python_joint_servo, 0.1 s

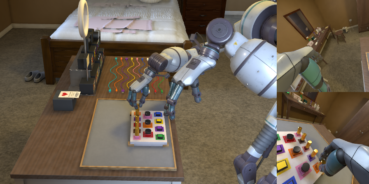R joints 31 54 -15 116 39 -64 25, 654 -358 87, 7 0 -100, 99 13 7, 8, tips 21 43 153, 34 72 155, 9 69 154. L joints 97 48 -52 109 51 -105 63, 747 259 433, 0 0 -100, -94 -34 0, 119, tips 22 14 152, 30 -130 154, 6 -130 154. Torso joints 487. Camera 1245 1068 962, -34 -82 -46, -93 38 2
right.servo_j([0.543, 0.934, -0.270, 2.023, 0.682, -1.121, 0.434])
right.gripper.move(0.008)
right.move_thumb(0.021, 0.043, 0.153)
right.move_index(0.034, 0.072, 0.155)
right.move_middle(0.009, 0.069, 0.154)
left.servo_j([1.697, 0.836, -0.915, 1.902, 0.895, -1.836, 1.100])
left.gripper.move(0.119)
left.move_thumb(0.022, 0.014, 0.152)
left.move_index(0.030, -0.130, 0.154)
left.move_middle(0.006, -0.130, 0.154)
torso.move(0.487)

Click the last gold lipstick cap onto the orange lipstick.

right.servo_j([0.538, 0.924, -0.280, 2.005, 0.671, -1.107, 0.427])
right.gripper.move(0.000)
right.move_thumb(0.025, 0.066, 0.145)
right.move_index(0.031, 0.057, 0.149)
right.move_middle(0.008, 0.060, 0.149)
left.servo_j([1.700, 0.831, -0.917, 1.895, 0.893, -1.837, 1.098])
torso.move(0.486)
